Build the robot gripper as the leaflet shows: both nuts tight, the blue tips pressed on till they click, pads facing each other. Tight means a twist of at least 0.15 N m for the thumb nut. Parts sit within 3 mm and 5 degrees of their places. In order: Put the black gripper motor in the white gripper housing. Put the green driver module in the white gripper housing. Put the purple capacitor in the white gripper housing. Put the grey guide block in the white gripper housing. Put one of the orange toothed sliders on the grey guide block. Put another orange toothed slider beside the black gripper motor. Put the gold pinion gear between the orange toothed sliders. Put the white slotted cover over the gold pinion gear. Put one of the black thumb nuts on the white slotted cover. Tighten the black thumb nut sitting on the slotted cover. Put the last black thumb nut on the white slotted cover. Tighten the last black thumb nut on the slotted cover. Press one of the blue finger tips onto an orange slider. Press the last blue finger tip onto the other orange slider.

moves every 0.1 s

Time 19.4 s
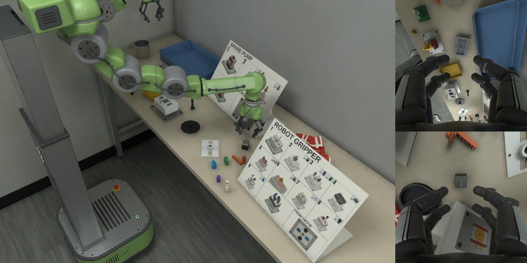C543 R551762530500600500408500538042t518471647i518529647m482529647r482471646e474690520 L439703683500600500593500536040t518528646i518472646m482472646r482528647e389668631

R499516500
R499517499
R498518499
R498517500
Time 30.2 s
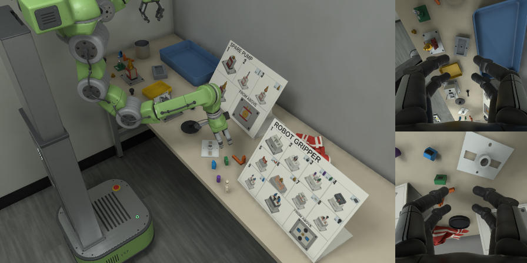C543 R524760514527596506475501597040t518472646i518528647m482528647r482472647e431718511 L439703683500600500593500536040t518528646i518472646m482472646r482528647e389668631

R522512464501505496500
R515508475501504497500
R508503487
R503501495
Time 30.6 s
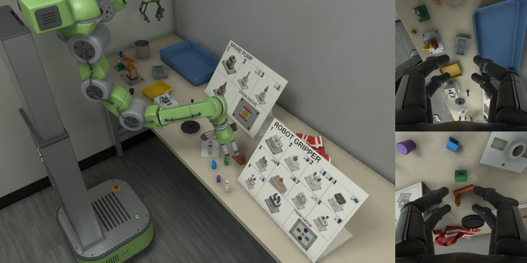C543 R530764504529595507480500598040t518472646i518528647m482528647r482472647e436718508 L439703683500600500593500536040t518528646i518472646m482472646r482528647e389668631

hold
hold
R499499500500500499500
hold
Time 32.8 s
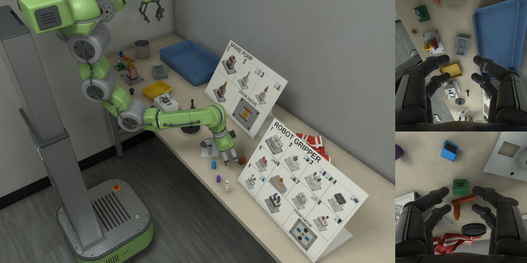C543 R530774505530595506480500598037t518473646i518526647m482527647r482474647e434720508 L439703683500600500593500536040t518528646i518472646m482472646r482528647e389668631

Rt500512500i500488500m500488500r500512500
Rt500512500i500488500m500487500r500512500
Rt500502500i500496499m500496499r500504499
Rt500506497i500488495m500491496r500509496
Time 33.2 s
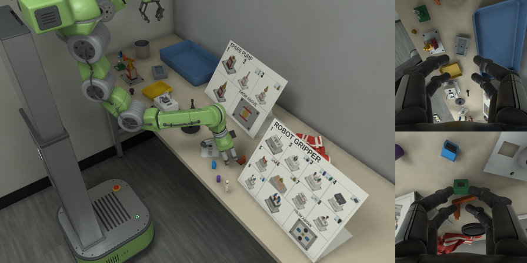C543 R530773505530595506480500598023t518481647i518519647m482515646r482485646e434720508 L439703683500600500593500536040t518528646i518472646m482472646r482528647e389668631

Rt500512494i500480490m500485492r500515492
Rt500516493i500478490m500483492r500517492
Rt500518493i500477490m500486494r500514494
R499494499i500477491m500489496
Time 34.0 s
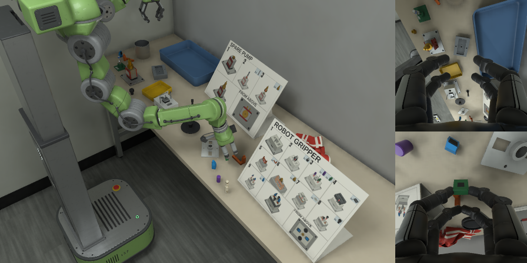C543 R530765504531595506480500598020t518482646i518518646m482506643r482494642e435719508 L439703683500600500593500536040t518528646i518472646m482472646r482528647e389668631

R499485500
R499492500
hold
hold
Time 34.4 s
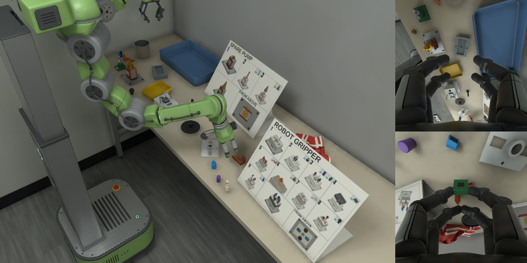C543 R530762504530595506480500598020t518482646i518518646m482506643r482494642e436718508 L439703683500600500593500536040t518528646i518472646m482472646r482528647e389668631

R494498507500503501500
R488496516500507501500
R480495528500511501500
R474492539500514502500
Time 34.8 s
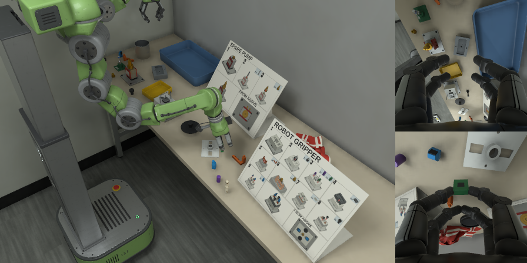C543 R524761514529596503492500600020t518482646i518518646m482506643r482494642e432719510 L439703683500600500593500536040t518528646i518472646m482472646r482528647e389668631

R471491544500516502500
R470492546500517502500
R470492546500518502500
R470492546500518502500
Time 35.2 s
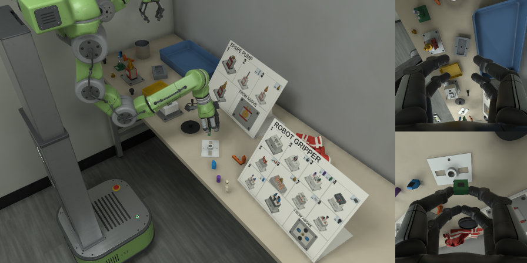C543 R511757534527596494519500598020t518482646i518518646m482506643r482494642e425720515 L439703683500600500593500536040t518528646i518472646m482472646r482528647e389668631

R468493545500518502500
R468492544500518501500
R466493543500518501500
R464495542500518501500
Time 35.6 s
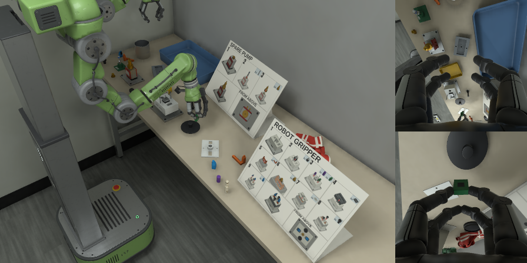C543 R497754553523596487545501589020t518482646i518518647m482506643r482494642e423719519 L439703683500600500593500536040t518528646i518472646m482472646r482528647e389668631

R461497540500518500500
R459498538499517500500
R458499537499517500500
R458500536499518499500
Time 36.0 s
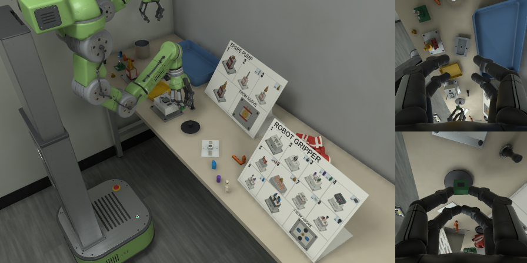C543 R480754570521596479567502575020t518482646i518518647m482506643r482494642e421718525 L439703683500600500593500536040t518528646i518472646m482472646r482528647e389668631

R458500535499517499500
R461500533499516499500
R472503522500512500500
R483506512500507500500
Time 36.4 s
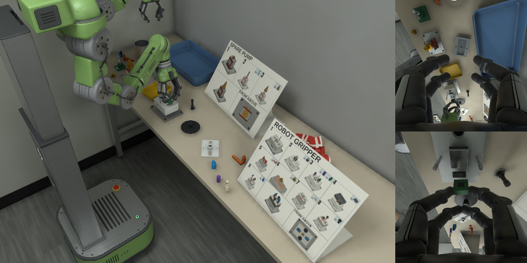C543 R466755582518595474581501559020t518482646i518518647m482506643r482494642e420714532 L439703683500600500593500536040t518528646i518472646m482472646r482528647e389668631

R493505504
R498501500
R500499499
hold
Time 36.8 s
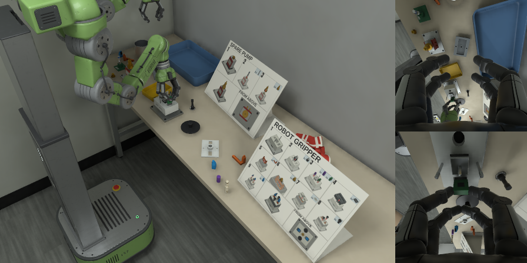C543 R465756583517595473581501558020t518482646i518518647m482506643r482494642e420714533 L439703683500600500593500536040t518528646i518472646m482472646r482528647e389668631

hold
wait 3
R500500498
hold
hold
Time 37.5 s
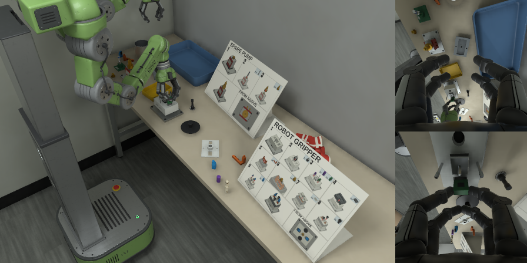C543 R465756583517595474581502558020t518482646i518518647m482506643r482494642e420714532 L439703683500600500593500536040t518528646i518472646m482472646r482528647e389668631

hold
R499501498
R499504497501499499500
R499505497e498503497
R499505498e499500498
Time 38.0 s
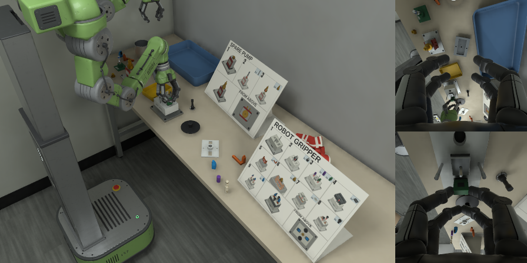C543 R465758582518595474581500559020t518482646i518518647m482506643r482494642e419715531 L439703683500600500593500536040t518528646i518472646m482472646r482528647e389668631

R499507499
R500509499
R500508499
R500507499
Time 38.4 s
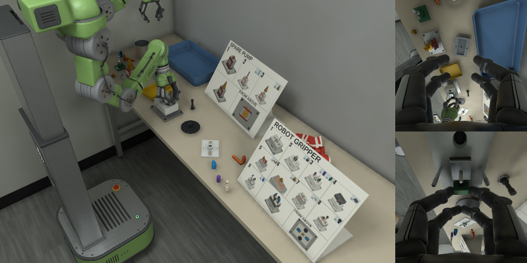C543 R465761582518595474581500559020t518482646i518518647m482506643r482494642e419717531 L439703683500600500593500536040t518528646i518472646m482472646r482528647e389668631

hold
hold
hold
Rt500512495i500481493m500492496r500508496
Rt500504499i500493498m500497499r500503499
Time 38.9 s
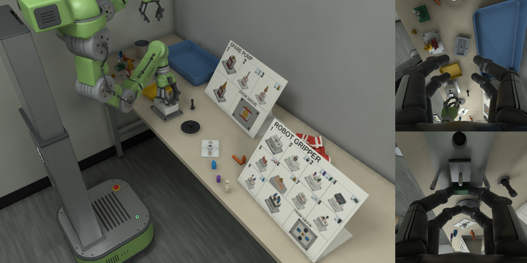C543 R465762583518595475581500559020t518482646i518518647m482506643r482494642e419717531 L439703683500600500593500536040t518528646i518472646m482472646r482528647e389668631

Rt500499500i500501500m500501500r500499500
Rt500499500m500501500r500499500
Rt500499500i500502500m500502500r500498500
Rt500499500i500503500m500502500r500498500
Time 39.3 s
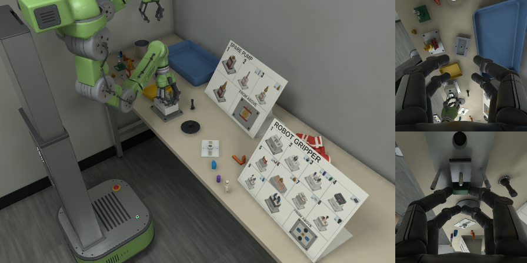C543 R465762582518595475581500559024t518480647i518519646m482508643r482492643e419717531 L439703683500600500593500536040t518528646i518472646m482472646r482528647e389668631

Rt500495500i500506500m500508501r500492501
Rt500492499i500508500m500514502r500487502
Rt500492500i500508501m500514503r500487503
Ri500507501m500510502r500490502
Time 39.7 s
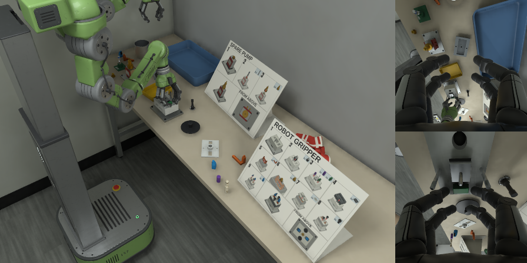C543 R465762582518595474581500559037t518472646i518525646m482519645r482481645e419717531 L439703683500600500593500536040t518528646i518472646m482472646r482528647e389668631

R500499499t500501500
R500492499t500503500i500505501m500503501r500497501
R502485497500498501500t500502500i500499500m500499501r500500501
R509484490500492503500t500504500i500495499
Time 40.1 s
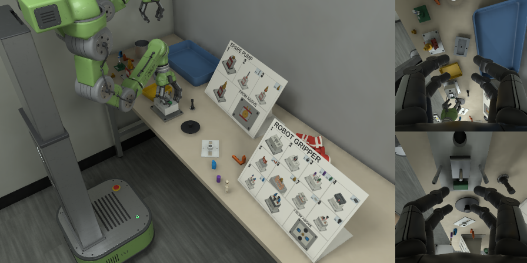C543 R466759582518595475580501560040t518473646i518530647m482525647r482476647e419716531 L439703683500600500593500536040t518528646i518472646m482472646r482528647e389668631

R517489482499486505500i500494500
R521494478498483505500t500501500i500498500m500498500r500502500
R521498477498482505500t500504499i500493499m500492498r500508498
R521500478499482506500t500501500i500498500m500501500r500500499
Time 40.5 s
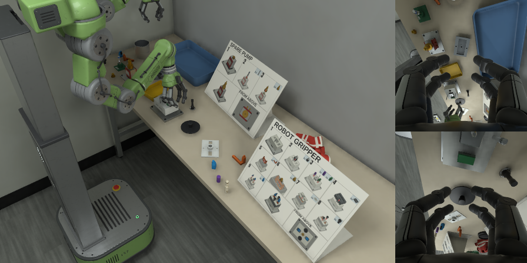C543 R474756574516596477563508577031t518477646i518524646m482521647r482479646e420715527 L439703683500600500593500536040t518528646i518472646m482472646r482528647e389668631

R521499479499482505500m500502500r500498500
R521499478499482505500
R521499478499482505500
R521500478499482504500
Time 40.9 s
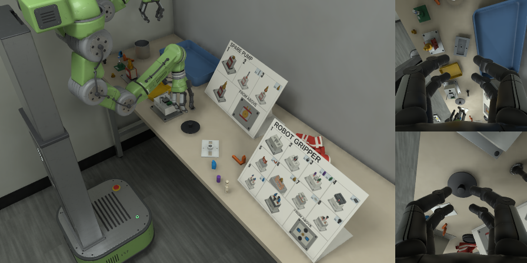C543 R483756564514597481539513591029t518477646i518522647m482522647r482477646e422714523 L439703683500600500593500536040t518528646i518472646m482472646r482528647e389668631

R521500478499482504500
R521499478499482504500
R520499478499482504500
R519500477499482504500
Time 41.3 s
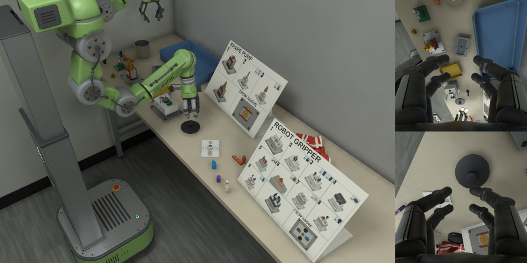C543 R492756555512598483511516598029t518477646i518522647m482523647r482477646e424713521 L439703683500600500593500536040t518528646i518472646m482472646r482528647e389668631

R518500477500482504500
R517501476500482504500
R516501475499482503500
R514501474500482503500
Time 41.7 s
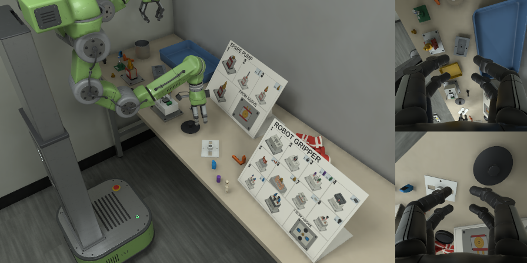C543 R500757544510599486483516597029t518477646i518522647m482523647r482477646e426712519 L439703683500600500593500536040t518528646i518472646m482472646r482528647e389668631

R512502474500482503500
R511502473500482503500
R510502473500482503500
R509503472500481503500
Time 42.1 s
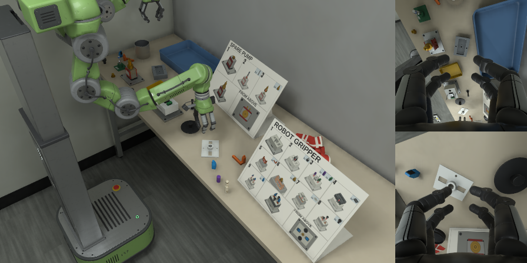C543 R505758533508599489456513589029t518477646i518522647m482523647r482477646e428711517 L439703683500600500593500536040t518528646i518472646m482472646r482528647e389668631

R507503471500481503500
R507503470500482503500
R507503471500482503500
R507504471500482502500
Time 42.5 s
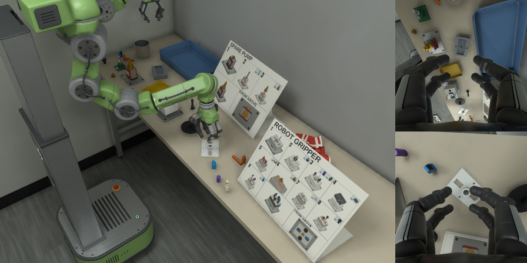C543 R508760520505600492432509573029t518477646i518522647m482523647r482477646e429710514 L439703683500600500593500536040t518528646i518472646m482472646r482528647e389668631

R507504471501482502500
R506503471501481502500
R506503470501481502500
R507504470501482502500
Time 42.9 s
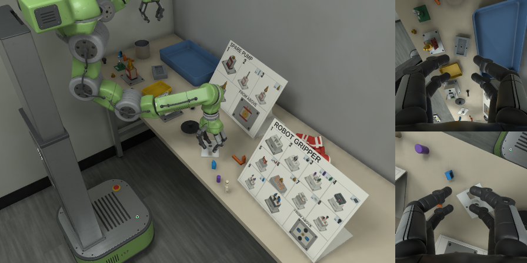C543 R511762507504600495414505551029t518477646i518523647m482523647r482477646e432709510 L439703683500600500593500536040t518528646i518472646m482472646r482528647e389668631

R507503471501482502500
R506503471500481502500
R507503471501481501500
R507503471501482501500
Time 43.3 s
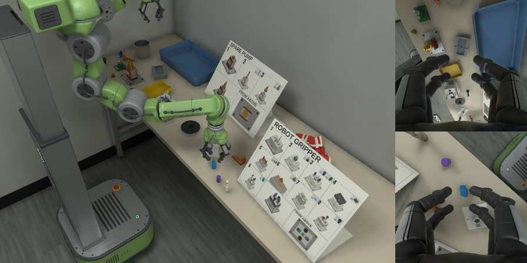C543 R514764495501600498403502525029t518477646i518523647m482523647r482477646e437707506 L439703683500600500593500536040t518528646i518472646m482472646r482528647e389668631

R506503472501482501500
R505503476501484501500
R503502482501488501500
R501500490
